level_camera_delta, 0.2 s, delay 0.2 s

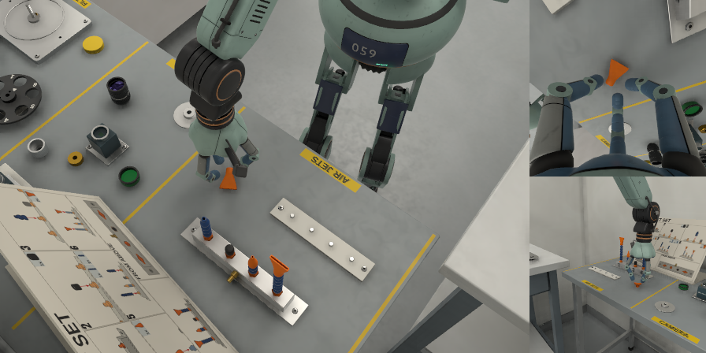R -75 802 477, 0 100 0, -100 0 8, 28, tips 0 -32 147, 18 11 146, -12 7 146. Camera 842, 0 87 49, 100 0 0

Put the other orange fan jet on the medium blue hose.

R501517500500500500501t500499499i500500500m500500500
